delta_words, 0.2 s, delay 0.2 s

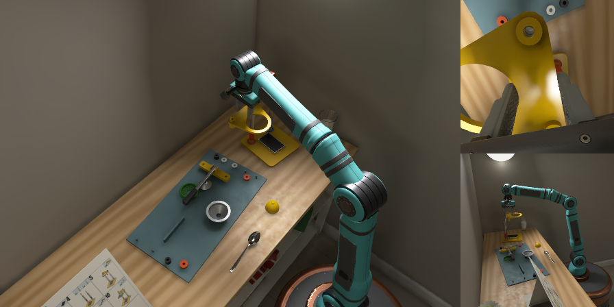R 50 1036 1055, 1 100 5, -72 -3 70, 45. Base. Camera 1347, 0 77 64, 100 0 0

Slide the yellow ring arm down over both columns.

R right 72 up 44 away 91 tipnear 2 cw 4 close 13 B500500500
